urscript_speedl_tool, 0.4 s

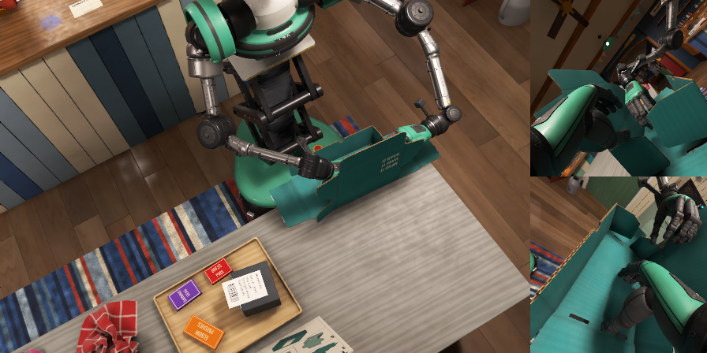R 103 1519 729, 3 100 -5, 93 -1 37, 89, tips 15 -5 124, 21 99 125, 3 98 125, -12 99 122, -28 99 105. L 245 1436 769, -62 60 -51, 62 77 16, 42, tips 15 -20 124, 21 -78 126, 4 -77 125, -12 -79 122, -27 -81 110. Base. Camera 2395, -8 89 44, 100 9 0

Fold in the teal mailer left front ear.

speedl(in_tool([0.000, 0.000, 0.000, 0.00, 0.00, 0.00]), a=5) # right
rq_move(58) # right
set_thumb([0.000, 0.000, 0.000]) # right
set_index([0.000, 0.000, 0.000]) # right
set_middle([0.000, 0.000, 0.000]) # right
set_ring([0.000, 0.000, 0.000]) # right
set_little([0.000, 0.000, 0.000]) # right
speedl(in_tool([0.008, -0.044, -0.040, -0.01, 0.05, -0.02]), a=5) # left
rq_move(122) # left
set_thumb([-0.002, 0.009, -0.001]) # left
set_index([0.000, 0.000, 0.000]) # left
set_middle([0.000, 0.000, 0.000]) # left
set_ring([0.000, 0.000, 0.000]) # left
set_little([0.000, 0.000, 0.000]) # left
set_base([0.000, 0.000, 0.000])
